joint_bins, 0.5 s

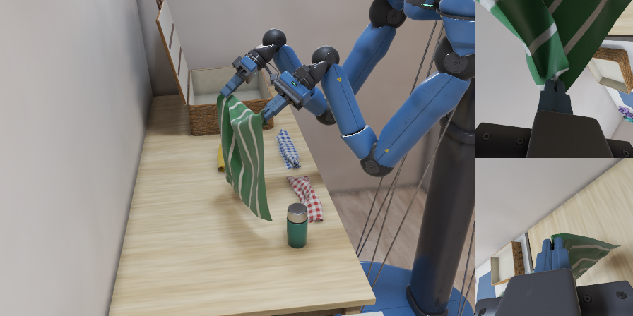R joints 1 22 129 19 -99 34, 604 -152 389, 75 31 -58, -11 -81 -57, 4. L joints -41 20 133 -54 -106 -125, 509 68 406, 80 33 -51, -57 70 -43, 3. Torso joints 716. Base. Camera 656 1139 926, -5 -85 -52, -99 9 -6

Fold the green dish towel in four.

164 134 137 170 119 117 15 89 145 108 78 127 138 0 128 128 128 128
